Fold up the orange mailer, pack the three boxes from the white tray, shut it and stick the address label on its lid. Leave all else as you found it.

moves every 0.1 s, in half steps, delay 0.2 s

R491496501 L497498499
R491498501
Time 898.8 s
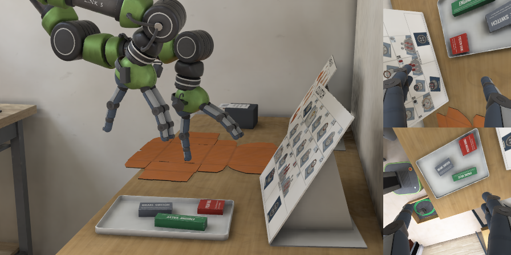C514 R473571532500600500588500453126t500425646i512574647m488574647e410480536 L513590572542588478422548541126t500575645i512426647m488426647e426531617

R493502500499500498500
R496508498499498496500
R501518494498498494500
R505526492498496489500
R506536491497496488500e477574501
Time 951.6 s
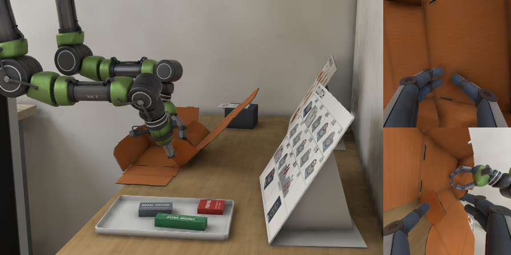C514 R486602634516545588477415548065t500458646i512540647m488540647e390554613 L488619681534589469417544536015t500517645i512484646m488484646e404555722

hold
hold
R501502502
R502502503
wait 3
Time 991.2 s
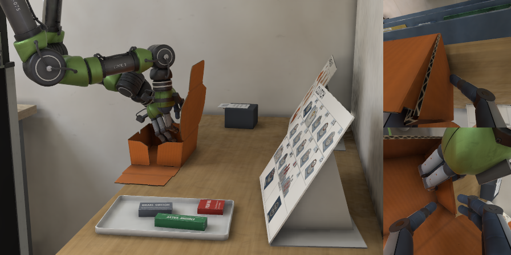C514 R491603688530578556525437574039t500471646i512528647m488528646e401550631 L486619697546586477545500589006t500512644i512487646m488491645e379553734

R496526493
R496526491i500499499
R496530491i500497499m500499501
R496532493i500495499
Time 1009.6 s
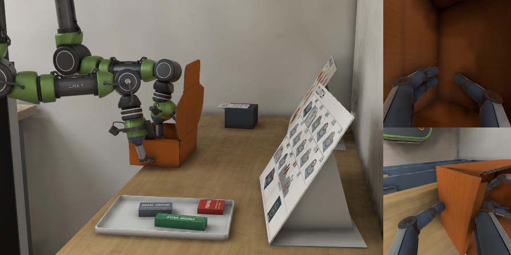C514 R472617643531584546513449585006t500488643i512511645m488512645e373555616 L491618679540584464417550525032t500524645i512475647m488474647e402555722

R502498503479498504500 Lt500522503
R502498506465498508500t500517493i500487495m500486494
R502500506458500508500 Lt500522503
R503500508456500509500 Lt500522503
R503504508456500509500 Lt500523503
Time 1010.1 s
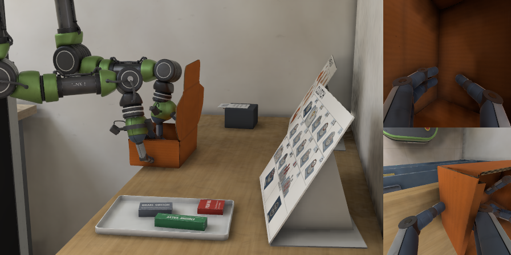C514 R472618643529588538513458590005t500489643i512511645m488511645e375555617 L491618679540584464417550525033t500525645i512475647m488474647e402555722

R503506508459500510500
R503508508461500509500t500517491i500486494
R502512506465500508500
R502512506469500508500 Lt500524503
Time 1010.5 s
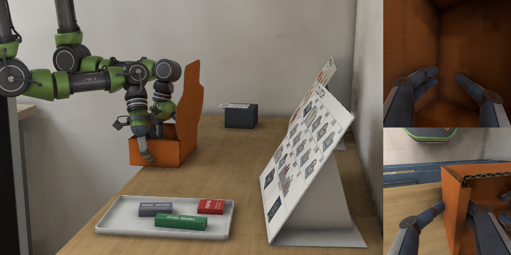C514 R472618643524596514515482597004t500489643i512511645m488510644e382555620 L491618679540584464417550525033t500525645i512475647m488474647e402555722

R501514504476500506500
R502514503482500505500
R501512502495500503500t500518491i500488496m500491496 Lt500524502
R501506497512498500500 Lt500525502
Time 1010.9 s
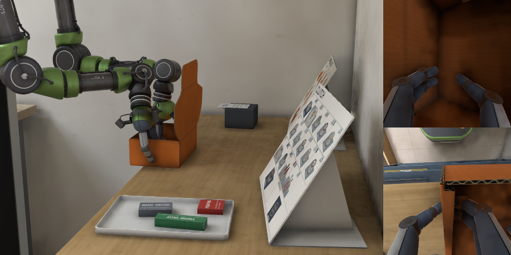C514 R473618644520598495516502599003t500488643i512510644m488508644e389553625 L491618679540584464417550525033t500525645i512475647m488474647e402555722

R501502497519498497500
L496520501
R500504500
hold
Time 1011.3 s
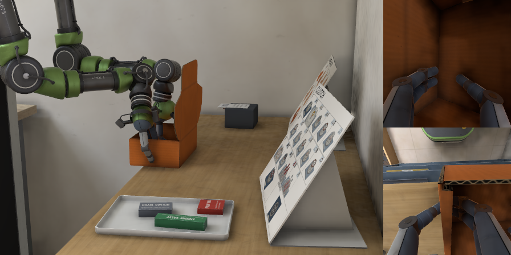C514 R472618643520598499516497599004t500488643i512510645m488509643e387554623 L491617679540584464417550525034t500526645i512475647m488474647e402555722

hold
L492504505493500497500
R500502500 L489486512487502494500
L483458521481504493500t500524502
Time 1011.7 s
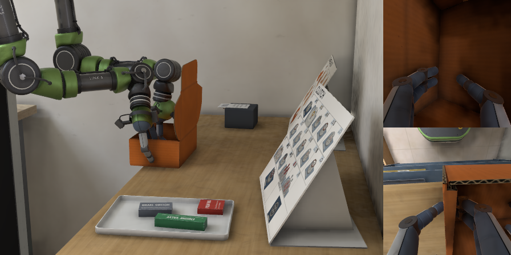C514 R472618643521598501515496599004t500489643i512510645m488509644e387554623 L491617679541584463417551524035t500527646i512475647m488474647e402555722

L477430527478506493500t500519501
L476406530477506491500t500509500
R499502498 L479398530478506488500t500486499
R511502483 L491416527486516483500t500480498
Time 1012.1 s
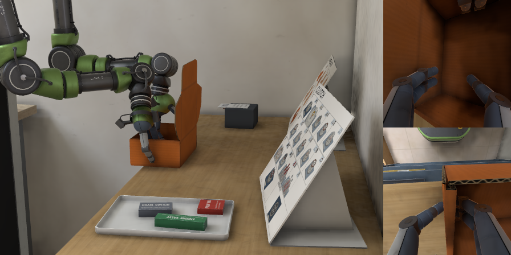C514 R473618643521598501515496599004t500489643i512510645m488509644e387554623 L489610682542578455420556521056t500548648i512475647m488474647e397555724

R524502468 L505440523496526479500t500481498
R541502449 L514464517506534477500
R553502439 L518478517512536478500t500495499
R562502431 L517488515516538480500
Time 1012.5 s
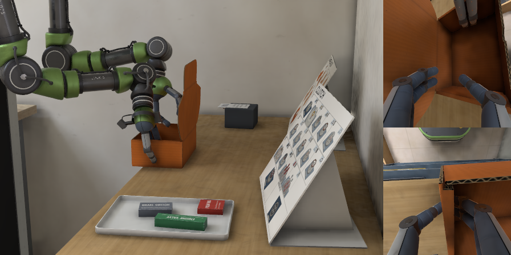C514 R475618641521598501515495599004t500489643i512510645m488510644e387554623 L488596686545571445428565524038t500530646i512475647m488474647e391555725

R564502425 L514496517519538481500
R564502425 L514500517520538482500
R562502426 L512502518520538482500
R556502435 L514502517521538484500
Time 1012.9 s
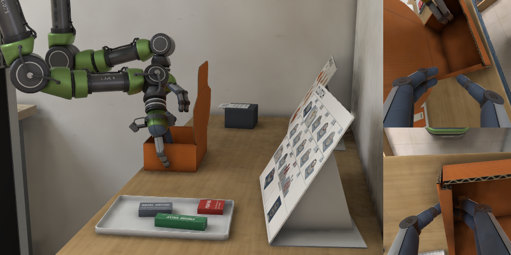C514 R487618628520598502515495599004t500489643i512510645m488510644e395552622 L491595689539571442445569547035t500527645i512475647m488474647e394555724

R547502443 L515504519521538484500
R529502464 L515504519522538486500
R514502481 L515504519521538484500
L515502519522538486500
